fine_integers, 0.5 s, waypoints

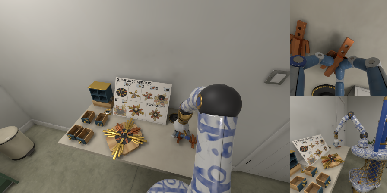R 481 -40 30, 0 0 -100, 36 93 0, 9, tips 0 -19 132, 6 6 130, -6 7 130. Base. Camera 26 154 718, 78 4 -63, 5 -100 0
48062,-3999,3044,-5698,-30867,-51,886,0,-1927,13157,637,647,13049,-607,657,13002,0,0,0

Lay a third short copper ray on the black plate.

45530,6770,6864,-16985,-26421,-22,0,0,-827,12557,35,-354,12249,-8,-344,12303,17,-14,1
